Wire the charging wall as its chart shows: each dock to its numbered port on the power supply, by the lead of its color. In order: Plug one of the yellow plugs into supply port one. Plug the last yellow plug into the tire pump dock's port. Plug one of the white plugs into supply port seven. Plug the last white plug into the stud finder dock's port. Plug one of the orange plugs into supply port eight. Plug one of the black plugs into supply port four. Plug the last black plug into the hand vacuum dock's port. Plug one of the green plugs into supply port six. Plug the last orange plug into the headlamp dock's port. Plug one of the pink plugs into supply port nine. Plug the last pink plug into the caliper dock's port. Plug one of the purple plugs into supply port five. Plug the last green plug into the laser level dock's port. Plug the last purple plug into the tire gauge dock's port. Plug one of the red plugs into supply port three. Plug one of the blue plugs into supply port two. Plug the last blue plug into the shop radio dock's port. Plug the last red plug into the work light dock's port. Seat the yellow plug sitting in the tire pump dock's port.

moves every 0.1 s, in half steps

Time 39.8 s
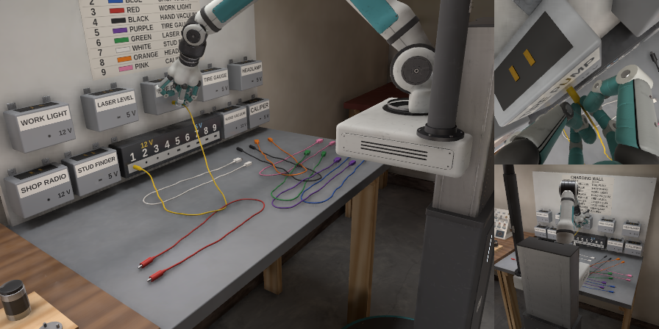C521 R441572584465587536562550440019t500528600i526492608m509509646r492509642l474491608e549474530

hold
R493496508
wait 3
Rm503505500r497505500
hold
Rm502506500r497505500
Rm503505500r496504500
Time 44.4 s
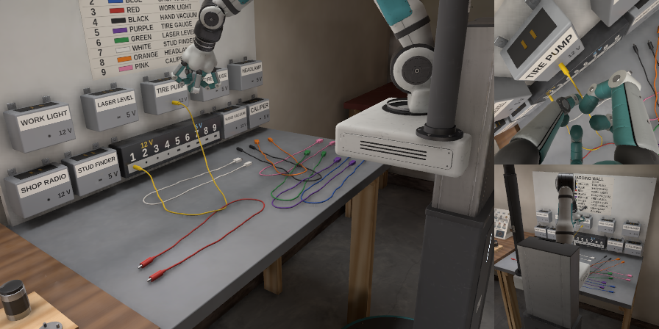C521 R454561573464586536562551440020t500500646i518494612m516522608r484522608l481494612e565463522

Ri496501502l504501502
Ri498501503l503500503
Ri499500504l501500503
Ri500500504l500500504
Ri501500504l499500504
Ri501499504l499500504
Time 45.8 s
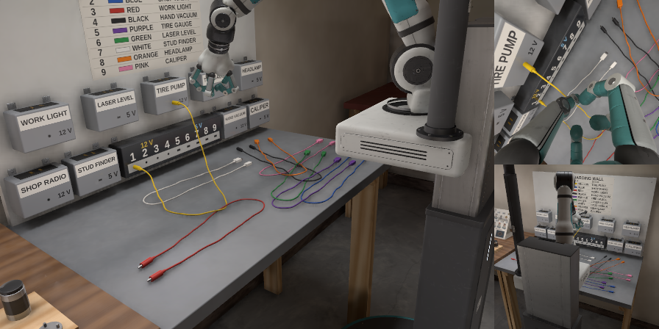C521 R470564567478590537542543420020t500500646i518494627m516522608r484522608l482494627e571460519

R542522495496534494500i502499504l498499504
R533526503497534495500i502499504l498499504
R527528507497534495500i502499504l498499504
R521532513497534495500i502499504l498499504
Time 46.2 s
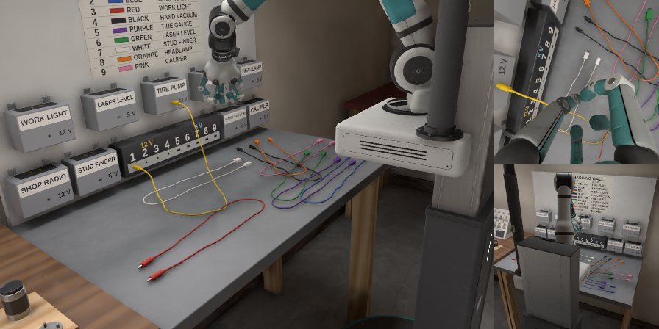C521 R478571568493592539518539410020t500500646i521493633m516522608r484522608l479493632e568461520

R517534518500534494500i502499504l498499504
R511536523502536494500i503499504l498499504
R506538525503534497500i503499504l497499504
R503542528505534497500i503499504l497499504
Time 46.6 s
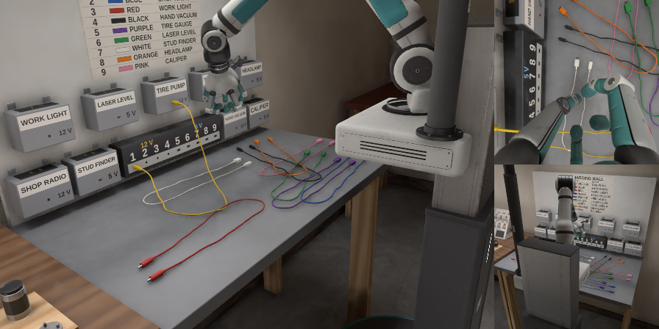C521 R480580573507591540495540409020t500500646i524492638m516522608r484522608l476492637e559466523

R502542530505534497500i503499503l497499503
R500542532505534497500i504499503l496499503
R499544534507534498500i504499503l496499503
R501544534509534499500i504499503l497499503
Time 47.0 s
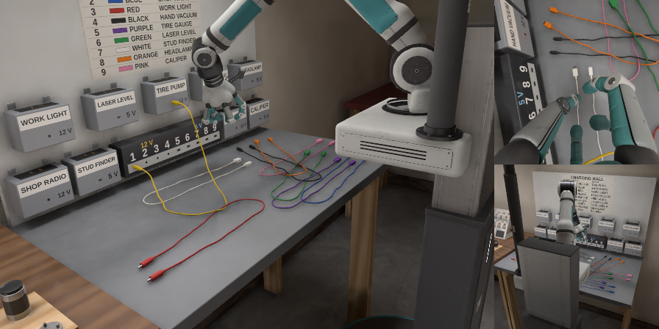C521 R480590580520589540472545415020t500500646i529490641m516522608r484522608l472491641e548475528

R499544534509532499500i503499503l497499503
R499544534511532499500i503499503l497499503
R501546534511532499500i503499503l497499503
R501556530511530499500i503499503l497499503
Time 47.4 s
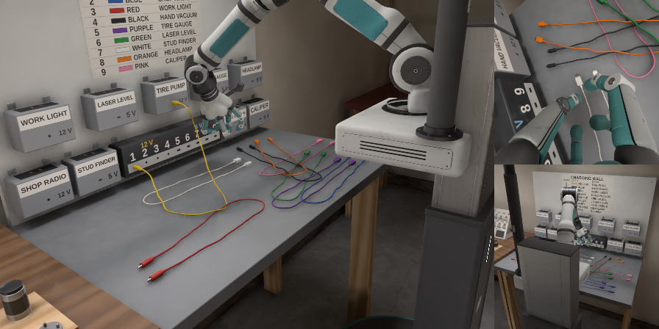C521 R480601588531586541453551428020t500500646i533489645m516522608r484522608l468490645e539485533

R500568525510524501500i503499502l497499502
R501574517508516501500
R501572509504508501500
R503558503
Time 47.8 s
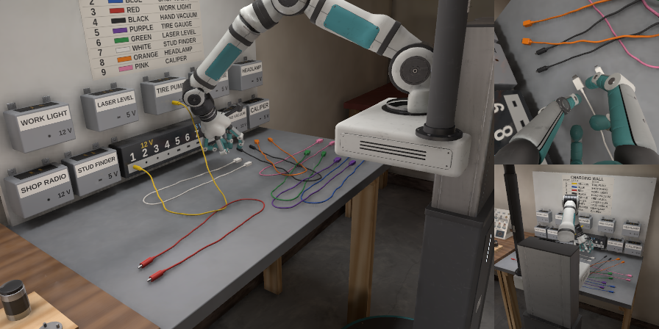C521 R479617591536584541445554436020t500500646i535488647m516522608r484522608l466489646e531497537

R504540501
R503522499
R503510499
hold
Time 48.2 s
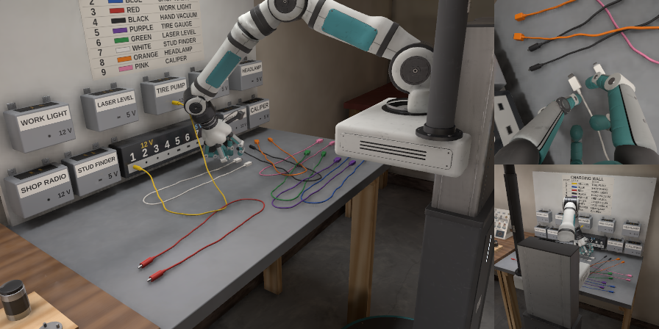C521 R479622591535584541445554436020t500500646i535488647m516522608r484522608l465489646e529501538

hold
hold
Rt500515487i494502501l506502501
Rt500517485
Rt500516485l506502501
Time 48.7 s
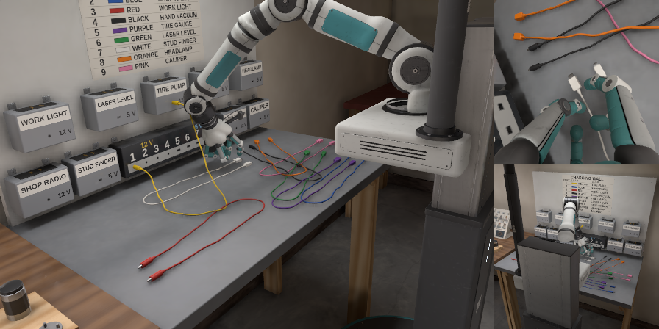C521 R479622591535584541445554436029t500514634i531490648m516522608r484522608l470490647e529501538

Rt500511485i493503500l507502500
Rt500508486i492503499l507502500
Rt500507486i492503499l507502499
Rt500505486
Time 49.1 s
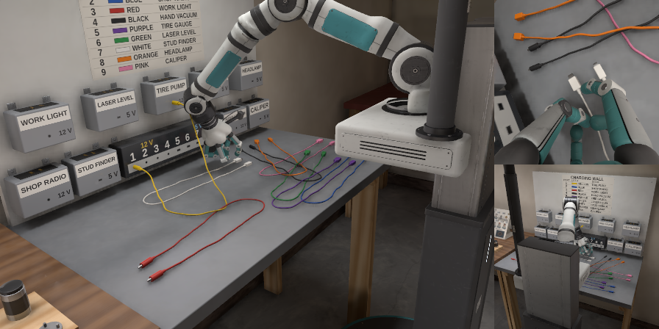C521 R479622591535584541445554436036t500524617i523493647m516522608r484522608l477492647e529501538

Rt500504486
Rt500503485i499500500
hold
hold
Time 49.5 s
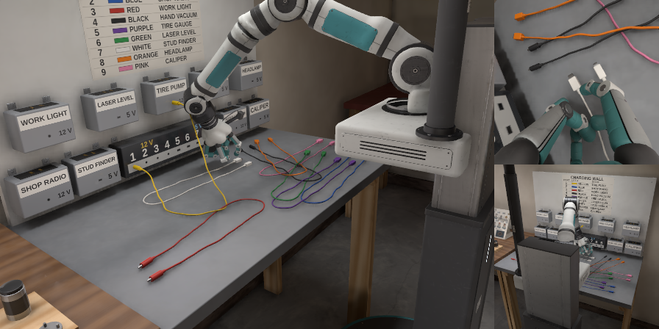C521 R479622591535584541445554436039t500528601i521493647m516522608r484522608l478493647e529501538

R511508510500502500500t500500498
R521518520502504501500
R523524520502506501500
R518524515
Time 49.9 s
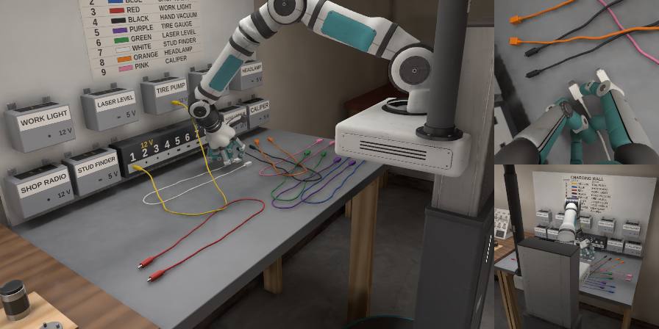C521 R483626594537584540443555438039t500528600i521493647m516522608r484522608l478493647e529503540

R509522509500502500500
R505518504
R504510501t500500499
hold
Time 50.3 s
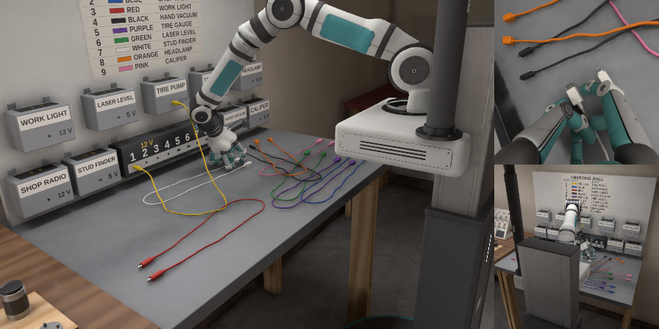C521 R483630595537584540443555439039t500528600i521493647m516522608r484522608l478493647e528506542

hold
Rt500500501
Rt500500501i494502500l506502500
Ri493502499
Ri492503499l507502499
Ri491503497l509503497
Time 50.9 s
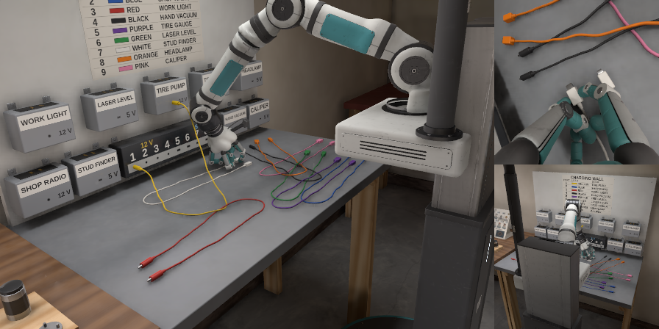C521 R483630595537584540443555439039t500528600i516495646m516522608r484522608l483494647e528506542

Ri491503496l509503496
Rt500500499i490503495l509503496
hold
Rl509501496
hold
